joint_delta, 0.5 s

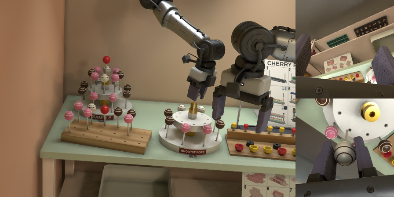R joints -3 55 -75 125 6 -82 -4, 103 -265 210, 3 -19 -98, -99 11 -5, 30. L joints 49 18 -58 79 49 -96 48, 560 101 366, 0 0 -100, 0 -100 0, 94. Torso joints 746. Base. Camera 1417 456 724, -77 -54 -34, -60 80 8

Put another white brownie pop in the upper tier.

R493475499467491508511499
